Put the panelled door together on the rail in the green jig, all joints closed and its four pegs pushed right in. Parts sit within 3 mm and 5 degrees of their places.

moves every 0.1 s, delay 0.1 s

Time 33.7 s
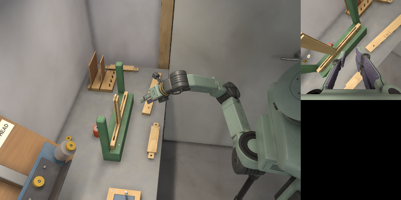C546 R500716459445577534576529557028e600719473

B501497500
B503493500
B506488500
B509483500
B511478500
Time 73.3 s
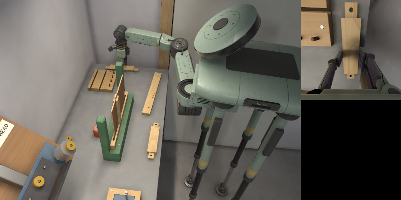C546 R461760581500600500509500600044e546705549

R500482500
R500477500
R502477499500501500500
R506482496500501502500
R512489493501500505500
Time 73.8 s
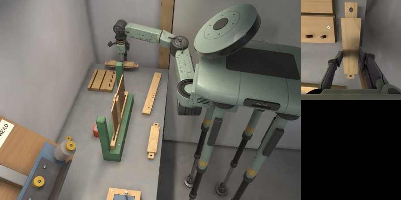C546 R462751581499600500509500600044e545701548

R522489487502500510500
R530485482502500515500
R537481481503500517500
R538479483503501518500
R538477488502501519500
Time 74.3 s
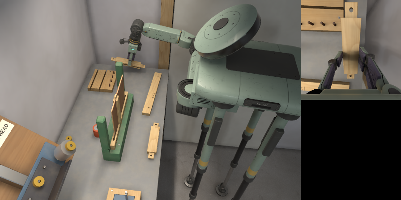C546 R476743573476597506510496599044e572699545

R534475495502500519500
R527476502502500517500
R518479508501500514500
R511484509501500511500
R506490508501500507500
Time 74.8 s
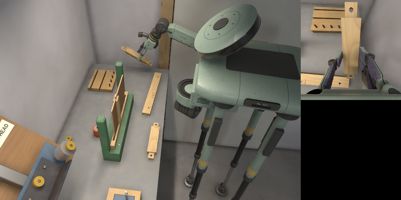C546 R491731573448585510512496599044e601709535

R503495504501500504500
hold
R500500500
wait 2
B499501500
B498504500
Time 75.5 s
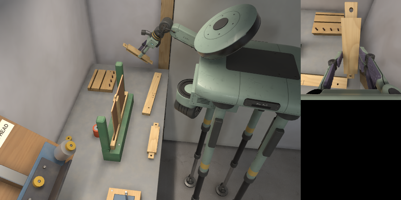C546 R492729574443582511512495599044e604712534

B496508500
B494512500
B492516500
B490519500
B489522500
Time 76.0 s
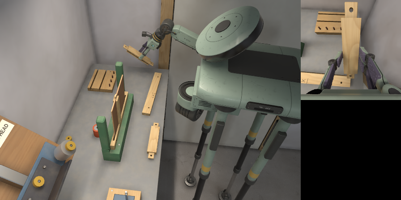C546 R493729569444582511512495599044e605712529

B488525500
B487528500
B485530500
B483532500
B482535500
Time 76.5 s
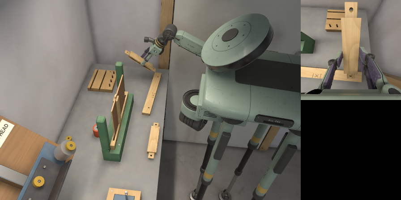C546 R497729554444582511512495599044e609712514

B481538500
B480540500
B480541500
B479542500
B479543500
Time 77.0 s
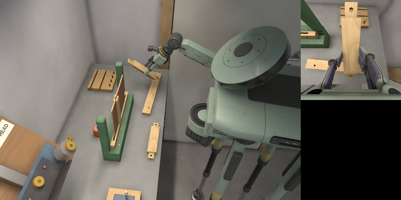C546 R502729531443582511512495599044e614712491

B478544500
B477545500
B477545500
B478545500
B477546499
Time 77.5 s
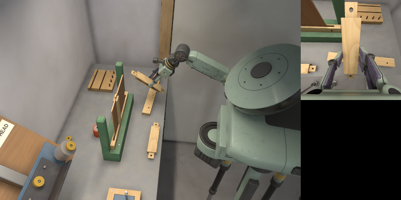C546 R509729503444582511512495599044e622712460

B478545500
B478543500
B479542500
B479542500
B480540500
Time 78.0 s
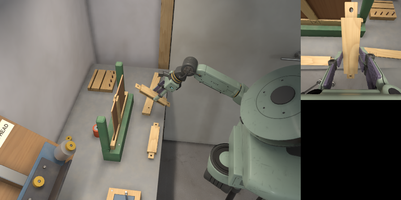C546 R516729477444582511512495599044e628712434

B481538500
B482536500
B483533500
B484532500
B485529500
